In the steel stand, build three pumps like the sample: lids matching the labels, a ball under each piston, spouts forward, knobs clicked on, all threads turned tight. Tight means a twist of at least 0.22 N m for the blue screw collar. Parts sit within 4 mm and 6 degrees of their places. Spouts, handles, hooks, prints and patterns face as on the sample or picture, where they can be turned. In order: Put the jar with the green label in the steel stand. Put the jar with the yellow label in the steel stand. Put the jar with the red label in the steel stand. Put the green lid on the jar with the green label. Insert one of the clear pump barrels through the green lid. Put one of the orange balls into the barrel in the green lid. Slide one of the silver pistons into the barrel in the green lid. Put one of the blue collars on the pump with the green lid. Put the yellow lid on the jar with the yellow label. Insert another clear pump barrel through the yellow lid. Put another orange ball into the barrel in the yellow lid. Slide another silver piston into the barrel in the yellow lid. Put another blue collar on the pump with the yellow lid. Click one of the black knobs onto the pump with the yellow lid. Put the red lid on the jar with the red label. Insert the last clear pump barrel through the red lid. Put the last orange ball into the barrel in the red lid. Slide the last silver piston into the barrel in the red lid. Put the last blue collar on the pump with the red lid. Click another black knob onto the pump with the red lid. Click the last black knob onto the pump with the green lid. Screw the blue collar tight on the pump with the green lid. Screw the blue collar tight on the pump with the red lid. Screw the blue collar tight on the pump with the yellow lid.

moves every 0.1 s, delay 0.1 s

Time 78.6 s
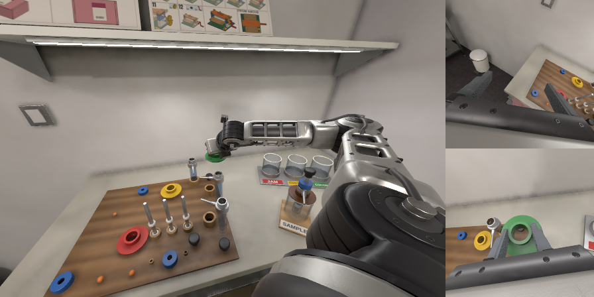C529 R497583384473568568593500536046e582542329 L383558252451554568581500559110e403533143 E452529

R556501511500508500500e531507468
R557500511500508500500e526510469
R557500510500509500500
R556501510500508500500
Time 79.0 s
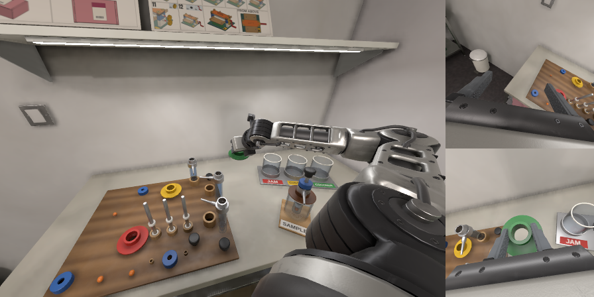C529 R522584389482568571597500525046e595545315 L383557252451554568581500559110e403533143 E452529

R556501510500508499500
R557500510500508499500
R557500510500508500500e512505475
R556500510500508500500e509505479
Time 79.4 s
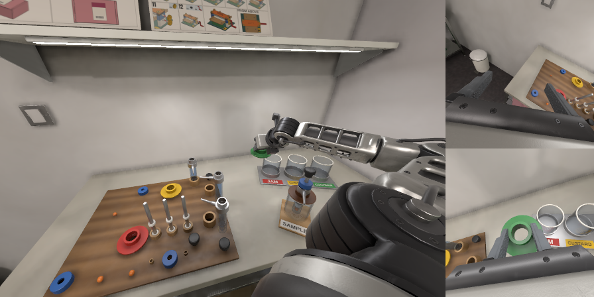C529 R547584393491568573599499513046e603546303 L383557252450554568581500559110e403533143 E452529

R556500510500508500500e507504482
R556500510500509500500
R556501510500509500500
R557502509500508500500
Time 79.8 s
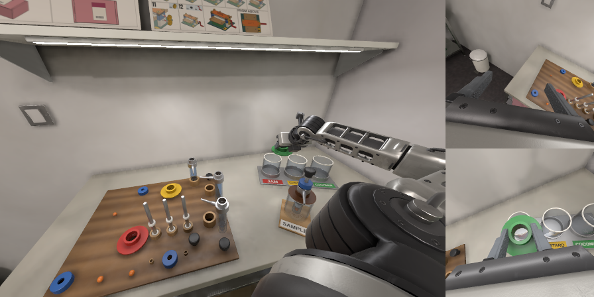C529 R571584397499568573600500501046e607548294 L383557252450554568581500559110e403533143 E452529

R557501510501508500500
R557502510501508499500e501502496
R556505509500508499500e499505502
R555508509500508500500
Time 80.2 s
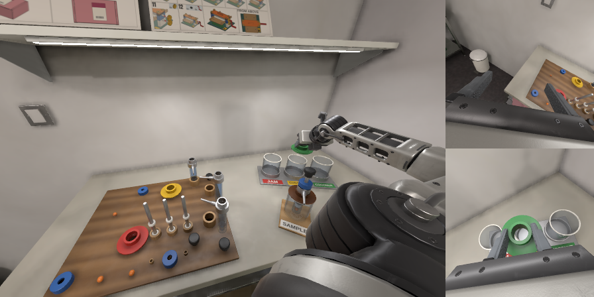C529 R596585402508568573599500489046e608548291 L383557252450554568581500559110e403533143 E452529

R554511509500508500500
R550517508500508500500
R542522507500508500500
R527523505500505499500
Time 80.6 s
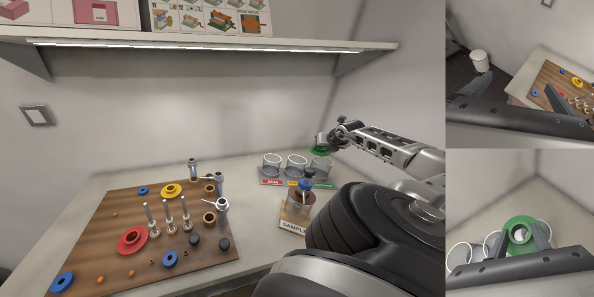C529 R620591405517568571597500477046e607549294 L383558252450554568581500559110e403533143 E452529

R512521502500503499500
R502512500e499505503
R499504500e499506500
Re500502500
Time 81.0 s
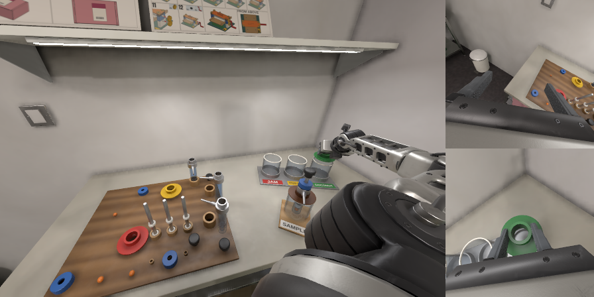C529 R627599407521568570596499472046e605551297 L383558252450554568581500559110e403533143 E452529

hold
hold
R499503500500500501500
R500507499
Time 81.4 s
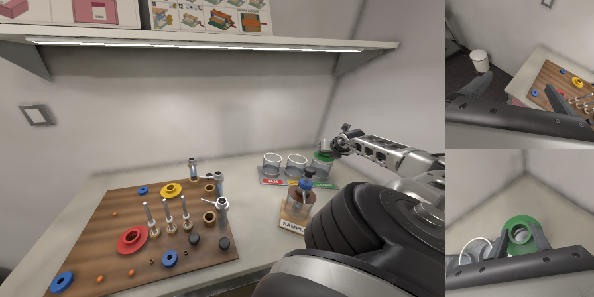C529 R627598407521568570596499472046e606551297 L383557252450554568581500559110e403533143 E452529

R500509499
R500509499
R500511501
R500514502
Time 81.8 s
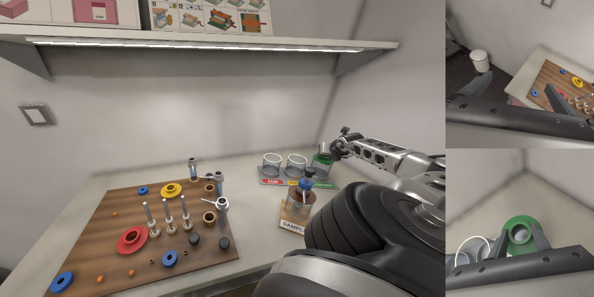C529 R627602406521568570596500471046e605552298 L383557252450554568581500559110e403533143 E452529

R500518502500500500500
R501523502
R501524502
hold
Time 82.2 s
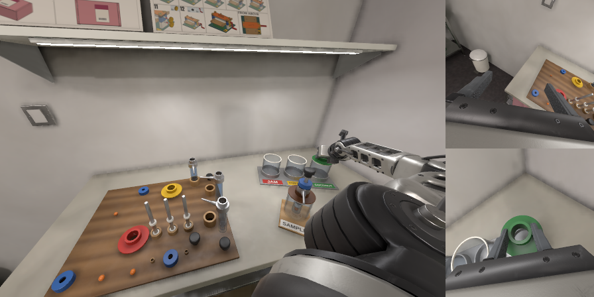C528 R628604408522565573596500471046e606553300 L383558252451554568581499559110e404533144 E452529

hold
R501516501496500501500
R500510501498500501500
R500504501499500501500e501502498
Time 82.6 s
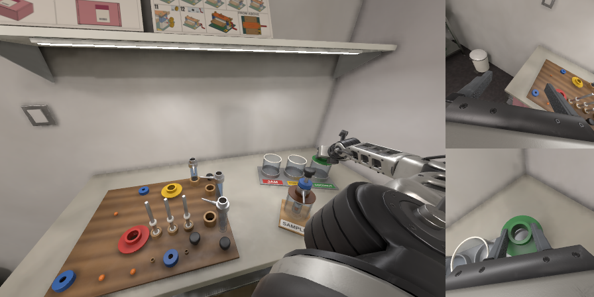C528 R628604408522565573596500471045e606552299 L383558252451554568581499559110e404533144 E452529

R500499501500500501500e500503496
R499495501
R499493501
R499494500
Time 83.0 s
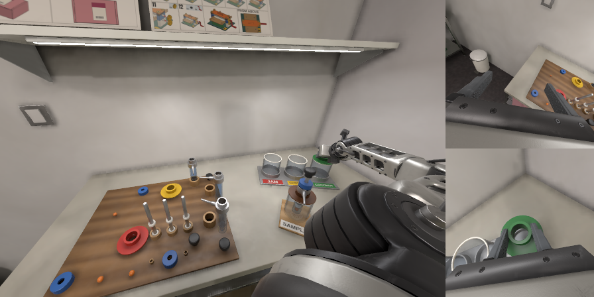C529 R627603407522565573596501471045e605553296 L383557252450554568581500559110e403533142 E452529

hold
hold
hold
hold
R501502498
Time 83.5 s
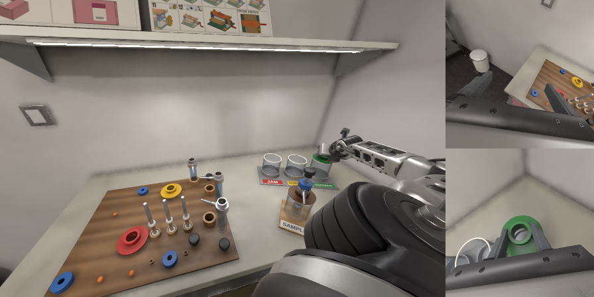C529 R627602407521565573596501471045e606553296 L383558252450554568581500559110e403533143 E452529

R501505497
R500507497
R500506499
R500503499
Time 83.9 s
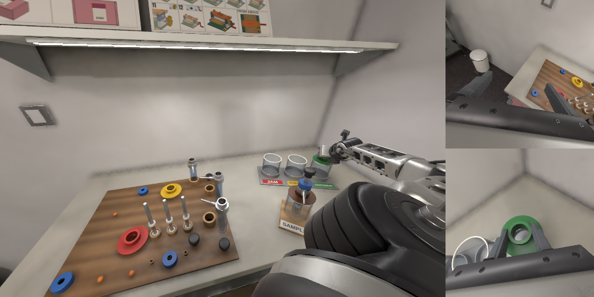C528 R627604406522565573596501471045e606554296 L383558252450554568581500559110e403533143 E452529

R500501500
R501500500
R500500500500500500500
hold
hold
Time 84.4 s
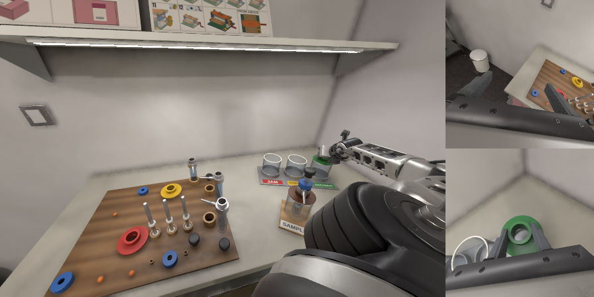C529 R627604406522565573596501471045e606553296 L383558252450554568581500559110e403533143 E452529

R500500500500500500517
hold
hold
hold
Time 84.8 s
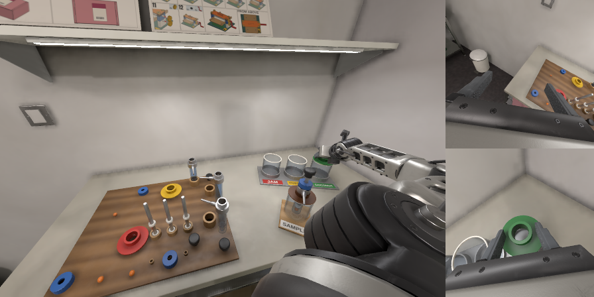C529 R627604406522565573596501471062e606553296 L383558252450554568581500559110e403533143 E452529

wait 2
R500491500
R499482499
R489482498
R477487498499499500489
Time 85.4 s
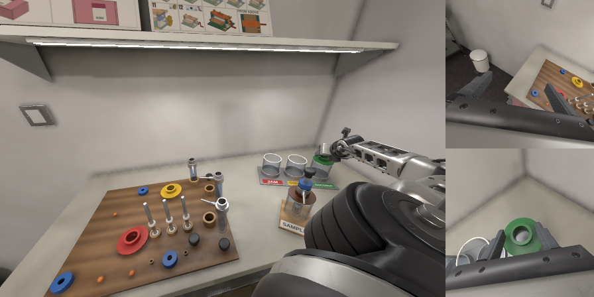C529 R627600406522565573596501471062e606552295 L383558252450554568581500559110e403533143 E452529

R462490497498498500500e502498496
R451492496498497500500e501501497
R447493495499497500500
R447494495498498501500
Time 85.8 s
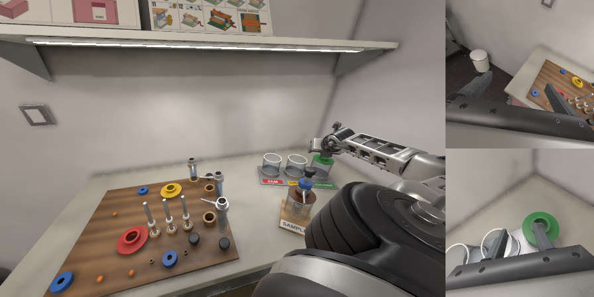C529 R612595404520566572596500474051e607551293 L383557252450554568581500559110e403533143 E452529

R446495495498498501500
R446495495498497500500
R446495495498497500500e494500515
R446495495498497500500e492502518
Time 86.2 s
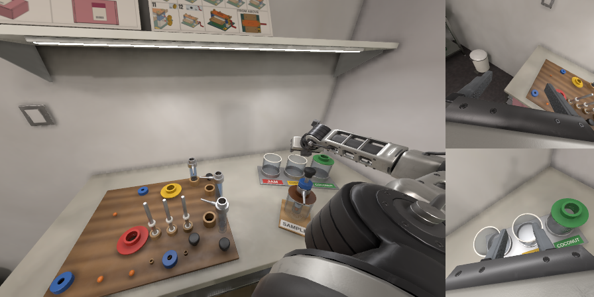C529 R588592402517568571597500477051e606550296 L383557252450554568581500559110e403533143 E452529

R446496495498497501500
R446496495498497501500
R446496495498498500500
R446496495498498500500
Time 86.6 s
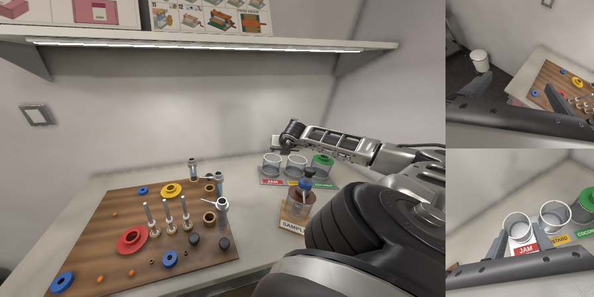C529 R565590400514570570598500481051e602549305 L383557252450554568581500559110e403533143 E452529

R446496495499497500500
R447495495499497500500
R447495495498497501500
R446495495498497501500
